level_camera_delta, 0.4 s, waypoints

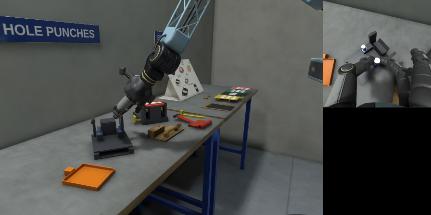R -162 245 824, -62 74 26, 36 -3 93, 10, tips 0 -18 176, 30 99 175, 0 16 178, -30 105 172. Base. Camera 378, 0 26 96, 100 1 0

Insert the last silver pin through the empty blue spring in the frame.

R500509500499500499490t500509496i500500500m500485494r500504498 B500500500
